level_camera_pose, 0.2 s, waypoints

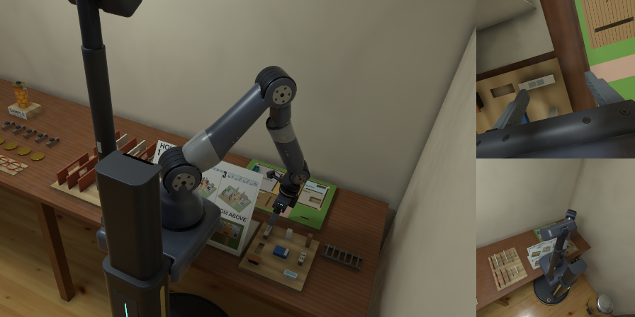R 219 993 1071, -19 98 9, 41 -1 91, 89. Base. Camera 1062, 5 57 82, 100 -8 0
R555748518481598509541499591089 B500500500

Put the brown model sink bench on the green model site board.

R551751512481598509541500591089 B501501500
